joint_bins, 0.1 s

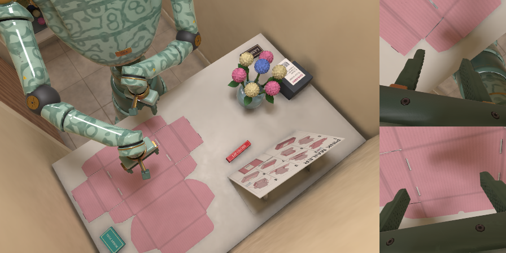R joints 60 10 -68 63 90 -107 65, 519 -76 163, 0 1 -100, 27 -96 -1, 100. L joints 27 4 -55 105 80 -149 76, 336 5 161, 10 2 -100, -71 -70 -8, 50. Torso joints 488. Base. Camera 811 -5 1148, -33 12 -94, 38 93 -1

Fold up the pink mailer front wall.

128 128 128 128 128 128 128 232 128 128 128 128 128 128 128 116 128 131 115 125
